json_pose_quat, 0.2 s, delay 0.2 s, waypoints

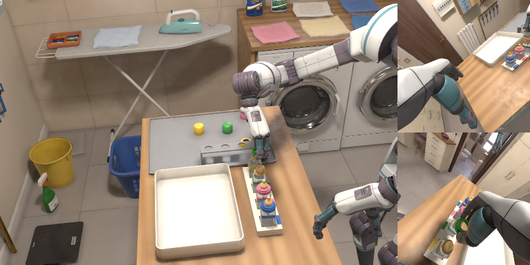R 550 -202 195, 0 -3 -100, 23 97 -3, 42, tips 22 26 153, 30 88 154, 6 88 154. L 599 353 352, 0 1 -100, -87 50 0, 119, tips 21 14 152, 30 -130 154, 6 -130 154. Base. Camera 1194 942 1268, -27 -75 -60, -92 38 -6
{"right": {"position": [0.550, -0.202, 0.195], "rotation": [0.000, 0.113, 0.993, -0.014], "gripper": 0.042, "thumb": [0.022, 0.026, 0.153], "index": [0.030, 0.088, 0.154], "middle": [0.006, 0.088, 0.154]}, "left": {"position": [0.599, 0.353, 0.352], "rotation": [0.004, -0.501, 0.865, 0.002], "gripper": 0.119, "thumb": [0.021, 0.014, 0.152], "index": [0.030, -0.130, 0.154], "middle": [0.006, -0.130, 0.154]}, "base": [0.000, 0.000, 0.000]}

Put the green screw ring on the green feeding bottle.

{"right": {"position": [0.562, -0.171, 0.145], "rotation": [0.002, 0.079, 0.997, -0.011], "gripper": 0.027, "thumb": [0.022, 0.044, 0.149], "index": [0.029, 0.077, 0.152], "middle": [0.006, 0.081, 0.153]}, "left": {"position": [0.600, 0.353, 0.352], "rotation": [0.003, -0.504, 0.864, 0.000]}}
